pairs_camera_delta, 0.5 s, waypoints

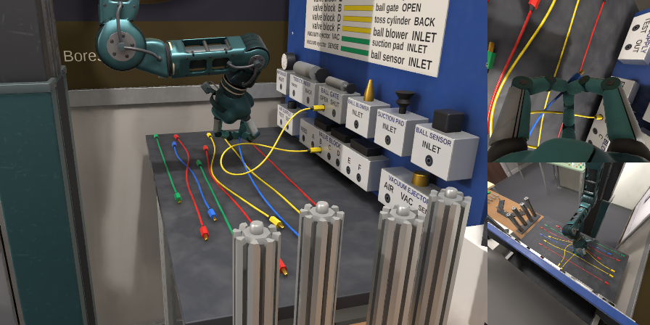R -2 -66 1096, 21 60 77, 94 -33 0, 1, tips 0 -10 137, 5 3 133, -9 5 137. Base. Camera 375, 1 -94 -34

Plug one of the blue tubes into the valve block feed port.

position x=+40 y=-72 z=+2 rotation rx=+1.8 ry=+20.1 rz=+2.8 thumb thumb_x=+0 thumb_y=+15 thumb_z=-11 index index_x=-13 index_y=-8 index_z=-11 middle middle_x=+19 middle_y=-11 middle_z=-17 | base forward=+0 left=+0 turn_left=+0.0
